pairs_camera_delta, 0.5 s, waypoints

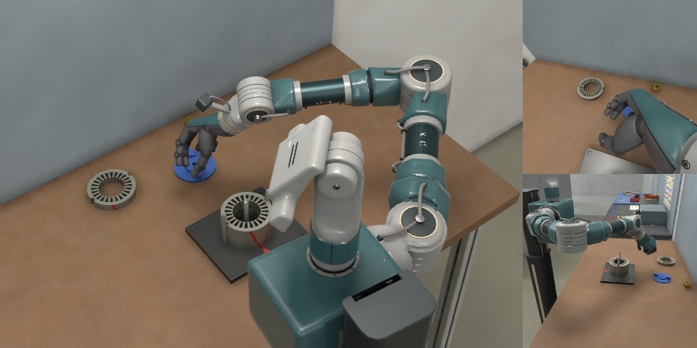R -148 -17 1779, -35 89 30, -55 -46 70, 32, tips 15 23 124, 24 70 125, 6 71 125, -10 40 66, -22 39 59. Base. Camera 1420, -1 -68 -73

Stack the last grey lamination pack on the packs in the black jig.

position x=-168 y=-10 z=+101 rotation rx=+12.9 ry=+16.4 rz=+2.7 grip=-1 thumb thumb_x=+0 thumb_y=+0 thumb_z=+0 index index_x=+0 index_y=+1 index_z=+0 middle middle_x=+0 middle_y=+0 middle_z=+0 little little_x=+0 little_y=+0 little_z=+0 | base forward=+0 left=+0 turn_left=+0.0
